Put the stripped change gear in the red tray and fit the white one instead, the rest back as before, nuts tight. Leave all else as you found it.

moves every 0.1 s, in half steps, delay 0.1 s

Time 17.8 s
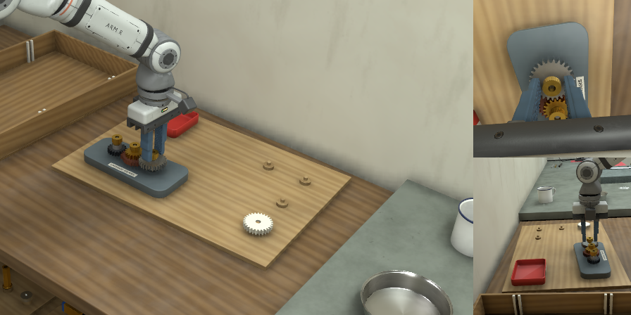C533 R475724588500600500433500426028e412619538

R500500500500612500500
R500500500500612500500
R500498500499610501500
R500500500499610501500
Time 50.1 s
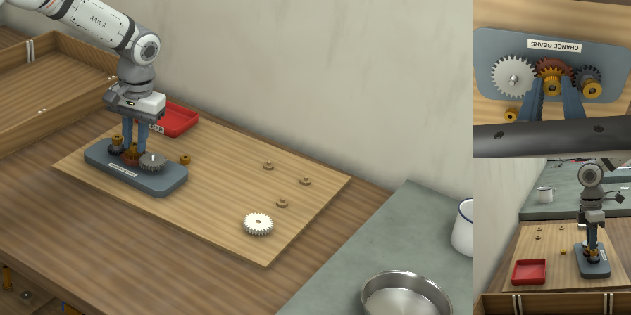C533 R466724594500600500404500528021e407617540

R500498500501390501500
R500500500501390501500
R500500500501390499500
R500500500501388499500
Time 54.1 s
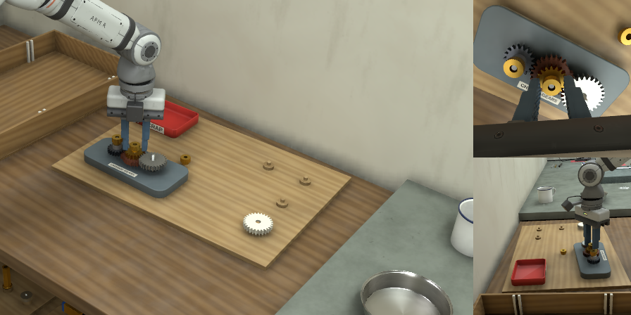C533 R466724594500600500600500494028e407617540

hold
R500500500500502500500
R500498500500500500483
hold
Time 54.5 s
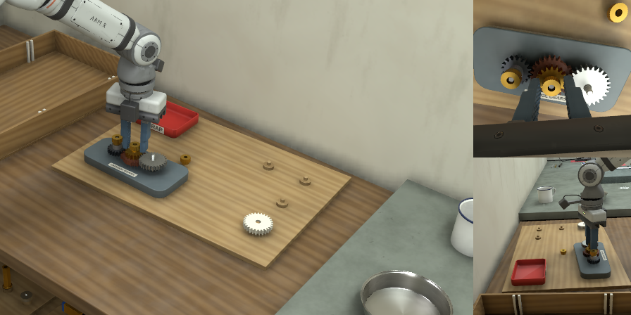C533 R466724594500600500596500472028e407617540

hold
hold
hold
hold
R500500500500494500500
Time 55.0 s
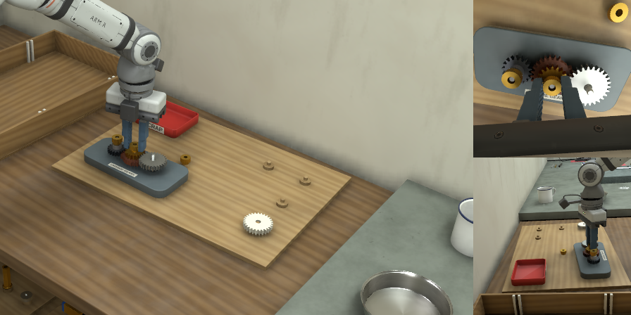C533 R466724594500600500596500472021e407617540

R500500500500464500500
R500500500500432500500
R500500500500408500500
R500500500501396499500
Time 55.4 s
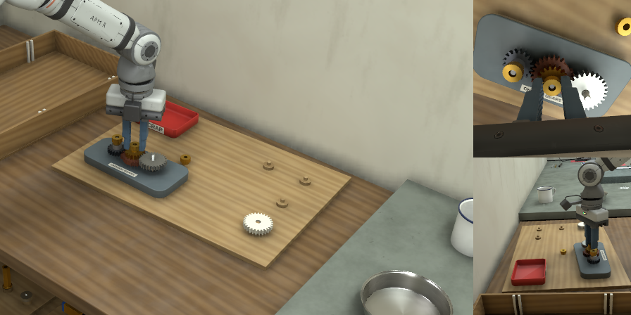C533 R466724594500600500600500498021e407617540

R500500500501390499500
R500500500500390500500
R500500500500390500500
R500500500501388499500
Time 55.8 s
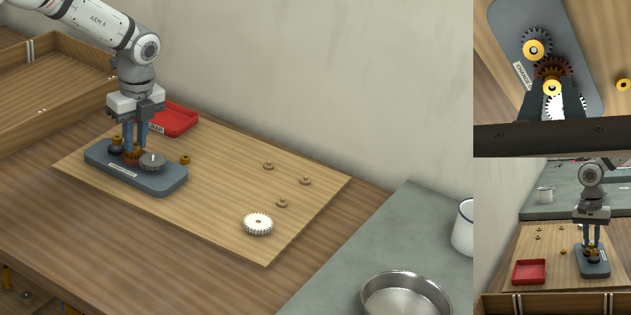C533 R466724594500600500564500577021e407617540

R500500500501388499500
R500500500500390500500
R500500500500390500500
R500500500500388500500
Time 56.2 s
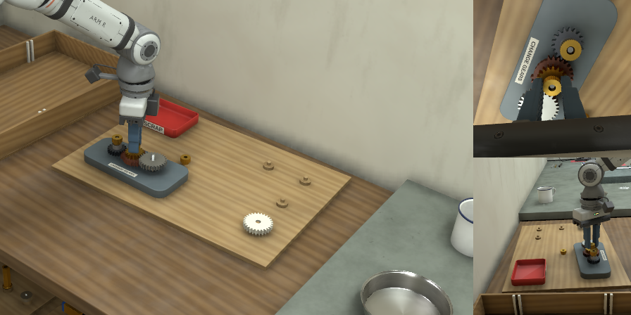C533 R466724594500600500486500599021e407617540

R500500500500388500500
R500500500500390500500
R500500500501390499500
R500500500501390501500
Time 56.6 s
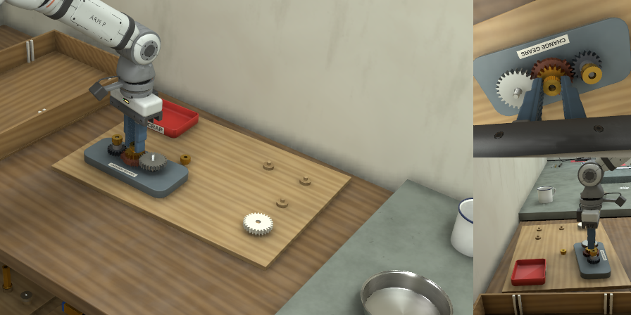C533 R466724594500600499424500564021e407617540

R500500500500388500500
R500500500500388500500
R500500500500390500500
R500500500501390499500
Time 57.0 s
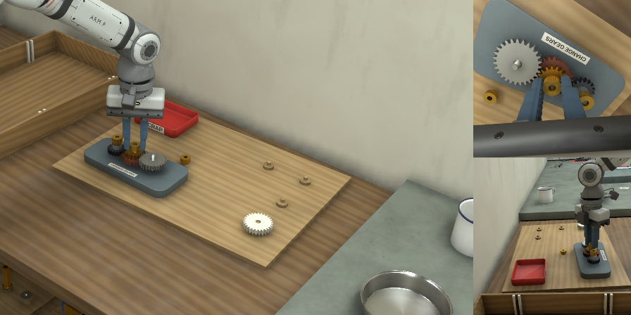C533 R466723594500600500403500477021e407617540

R500500500500388500500
R500500500500388500500
R500500500503390500500
R500500500501392501500
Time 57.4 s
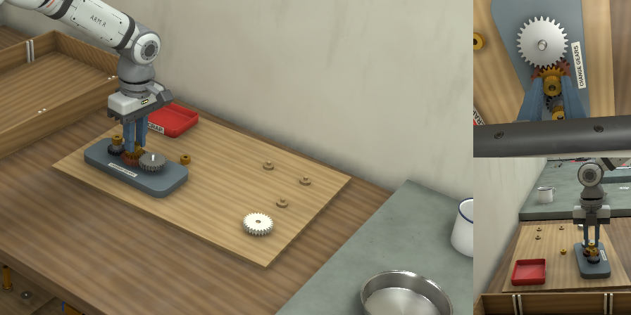C533 R466723594500600500452500412021e407617540

R500500500500400500500
R500500500501416499510
R500500500501450499507
R500500500500482500500
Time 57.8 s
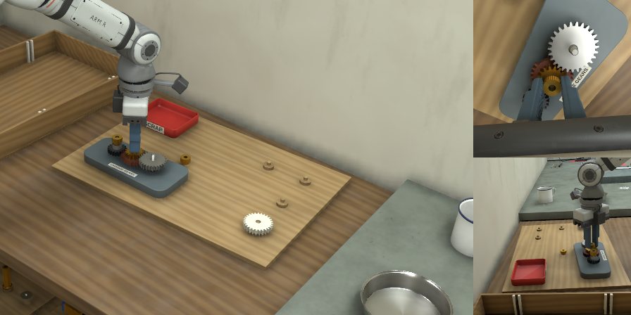C533 R466723594500600500513500401021e407617540

hold
hold
hold
R500498500500536500500
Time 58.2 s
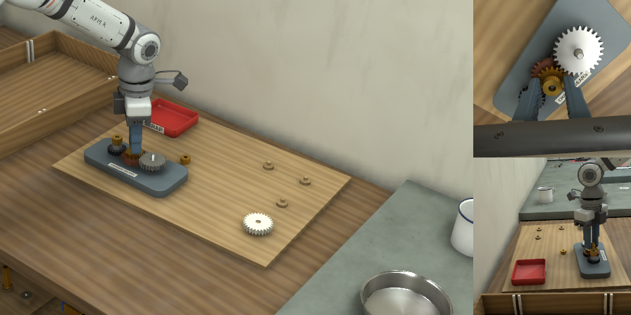C533 R466723594500600500520500402028e407617540

R500498500500572500500
R500500500500594500500
R500500500500604500500
R500500500500610500500
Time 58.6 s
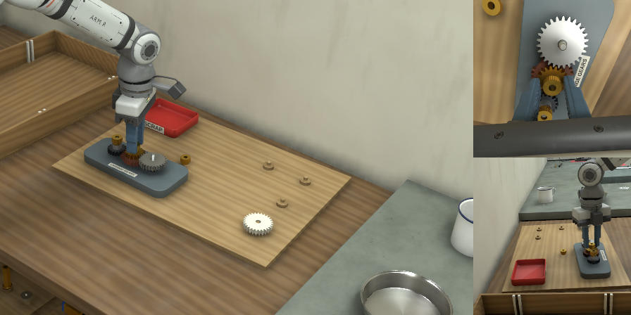C533 R466723594500600500467500406028e407617540

R500500500500612500500
R499500499500610500500
R500500500499610501500
R500498500499610501500
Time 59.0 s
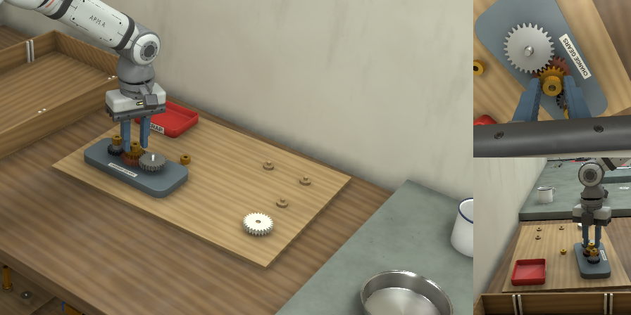C533 R466723594500600500408500461028e407617540

R500500500500612500500
R499500499500612500500
R500500500500610500500
R500500500500610500500
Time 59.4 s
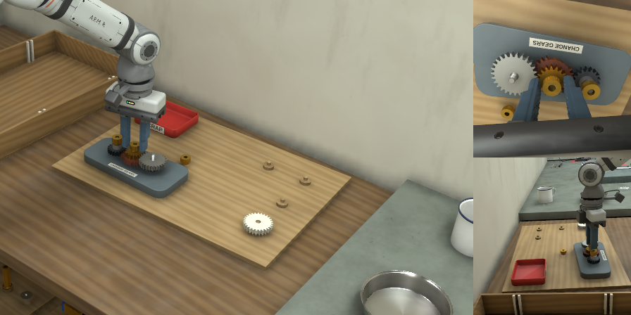C533 R466723594500600500409500542028e407617540

R500500500500610500500
R500498500499610501500
R500498500499612501500
R500500500500612500500
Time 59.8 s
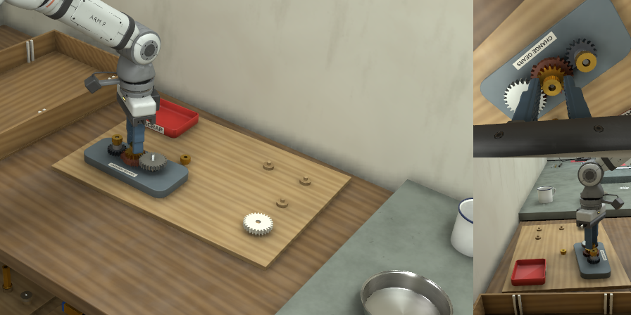C533 R466723594500600499469501595028e407617540

R499500499500610500500
R500500500500610500500
R500500500500610500500
R500498500500610500500
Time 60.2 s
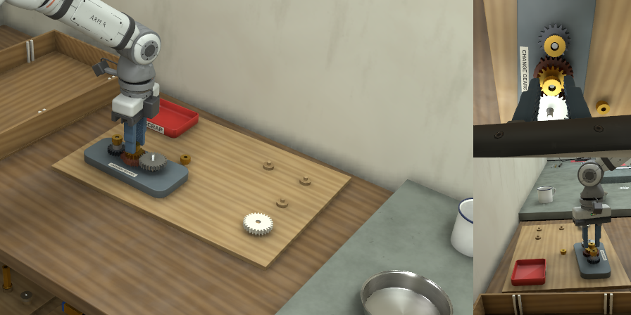C533 R466724594500600500550500587028e407617540

R501498499500612500500
R501500499500612500500
R500500500500608500500
R500500500500600500500
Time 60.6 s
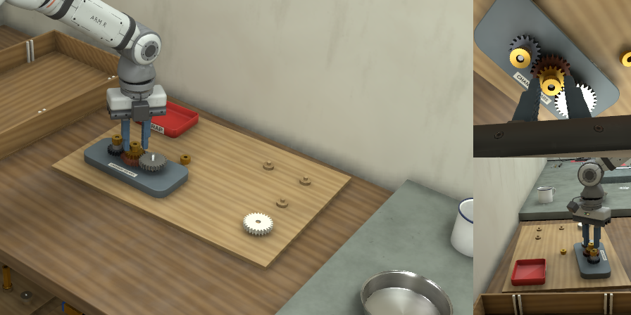C533 R466723594500600500598500522028e407617540

R500500500500584500500
R500500500500550500500
hold
R499498499500502500500
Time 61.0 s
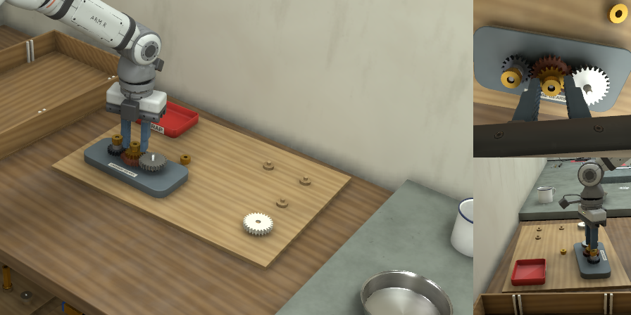C533 R466723594500600500596500472028e407617540

R500498500500500500483
R500500500
hold
hold
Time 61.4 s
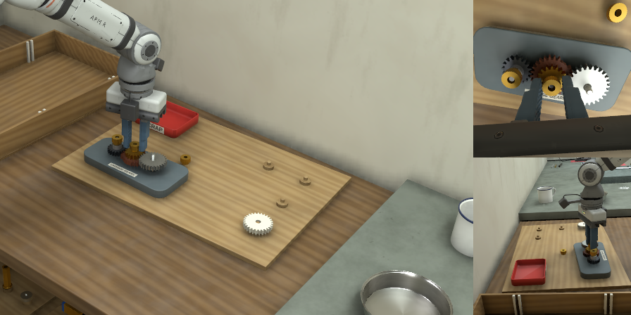C533 R466723594500600500596500472022e407617540

hold
hold
R500500500500494500500
R500500500500464500500
R500500500500432500500
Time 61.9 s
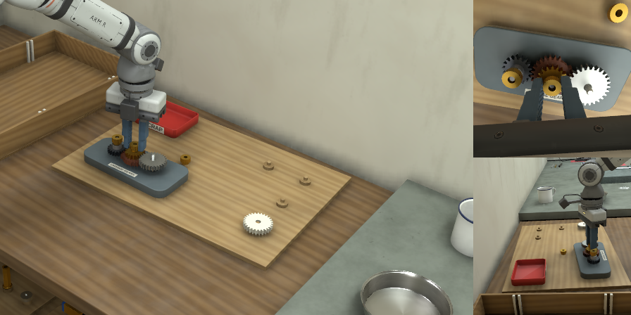C533 R466723594500600500596500473021e407617540

R501500499500408500500
R501500499501394499500
R501500499501390499500
R501500499500390500500
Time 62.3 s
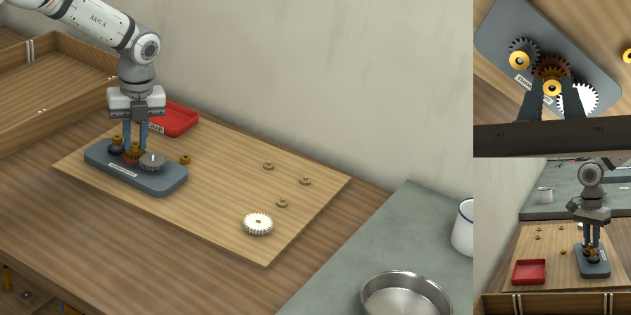C533 R466723594500600500593500536021e407617540

R501500499500390500500
R501500499501390499500
R501500499501390499500
R501500499500388500500
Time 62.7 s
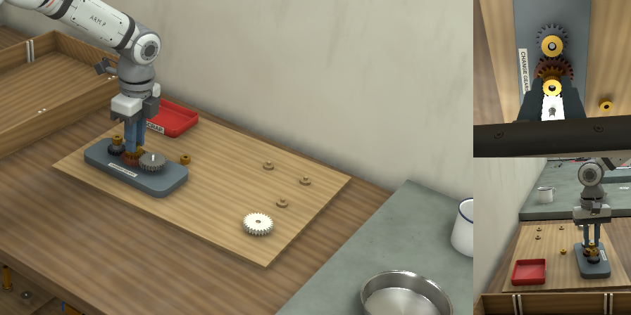C533 R466723594500600500537500593021e407617540

R501500499500388500500
R501500499501390499500
R500500500501390499500
R500500500500388500500
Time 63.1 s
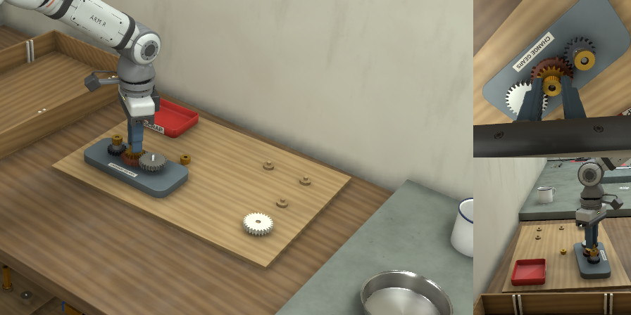C533 R466723594500600500447500585021e407617540

R500500500500388500500
R500500500501390499500
R500500500500390500500
R500500500500390500500
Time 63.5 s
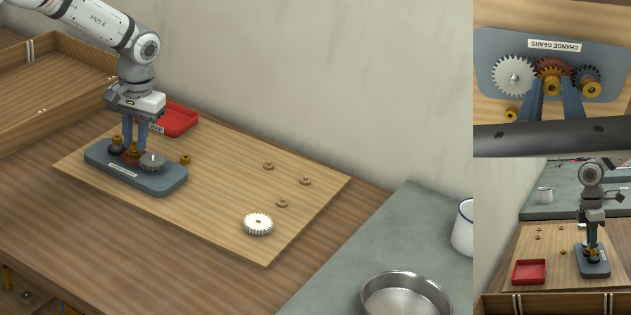C533 R466723594500600500404500528021e407617540

R500500500500388500500
R500500500500388500500
R500500500500390500500
R500500500501390499500
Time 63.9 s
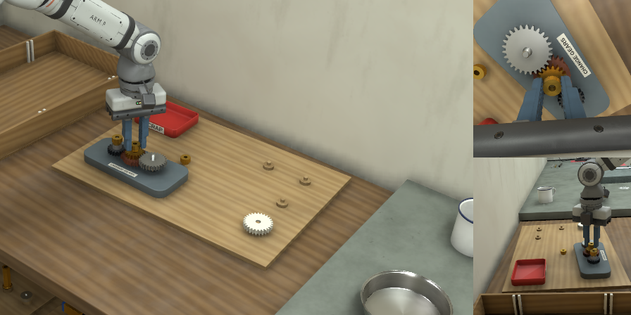C533 R466723594500600499415500448021e407617540

R500500500503388500500
R500500500500390500500
R500500500500400500500
R500500500500416500510
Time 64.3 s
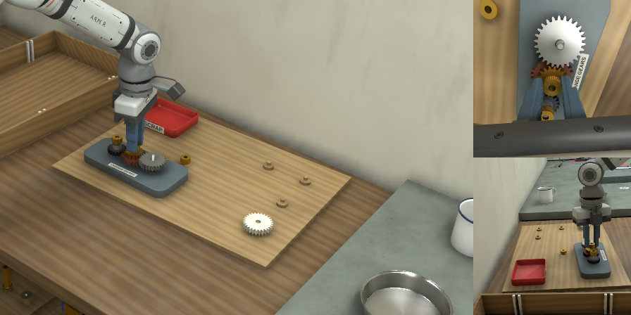C533 R466723594500600500481500402021e407617540

R500500500500450500507
hold
hold
hold
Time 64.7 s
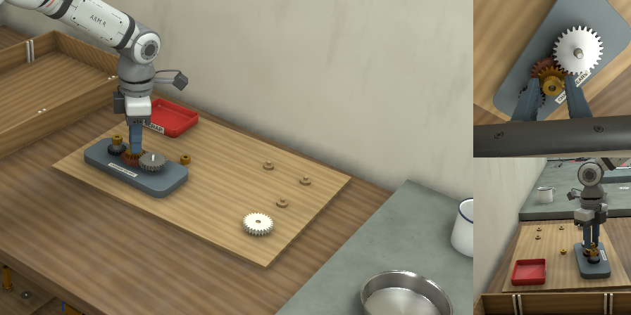C533 R466723594500600499520500402028e407617540

hold
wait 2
R500498500500534500500
R500498500500572500500
R500500500500594500500
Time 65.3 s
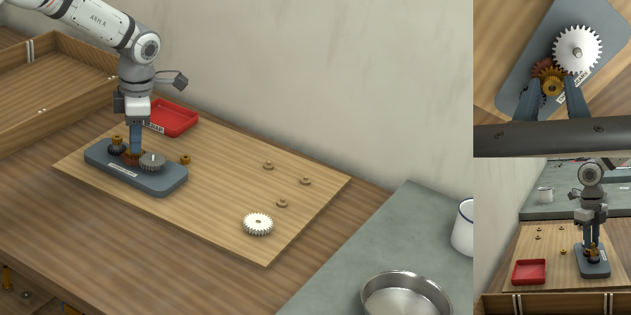C533 R466723594500600500511500401028e407617540

R500500500500604500500
R500500500500610500500
R500500500500612500500
R499500499500610500500
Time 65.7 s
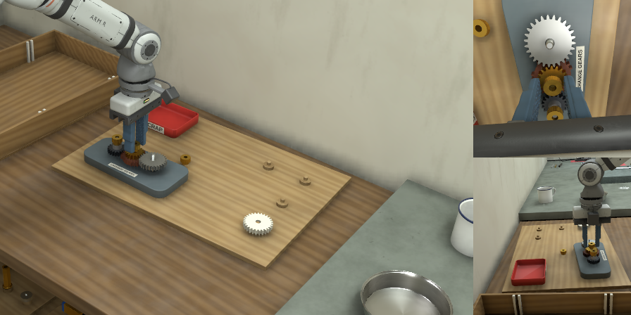C533 R466723595500600500439500421028e407617540

R500500500500610500500
R500498500499610501500
R500500500499612501500
R500500500500612500500
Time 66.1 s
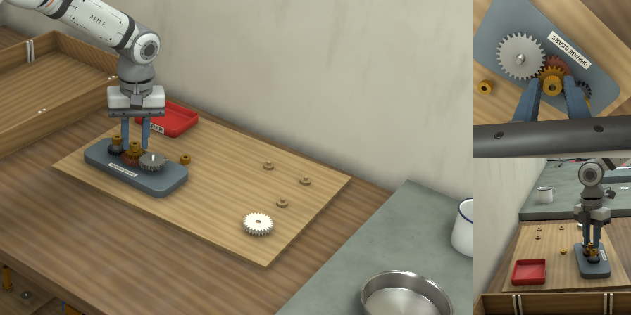C533 R466723594500600500400500491028e407617540

R499500499500610500500
R500498500500610500500
R501500499500610500500
R500500500500610500500
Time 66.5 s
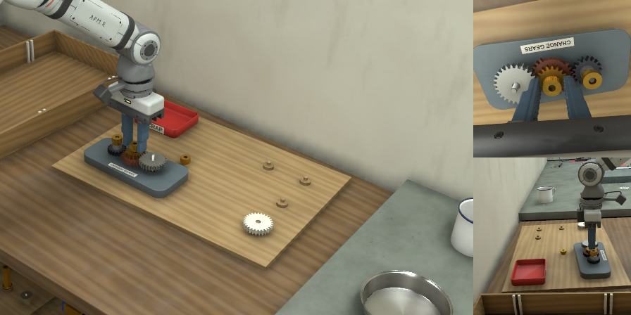C533 R466723594500600500426500568028e407617540

R500500500500612500500
R500498500500612500500
R500500500500610500500
R500500500501610501500
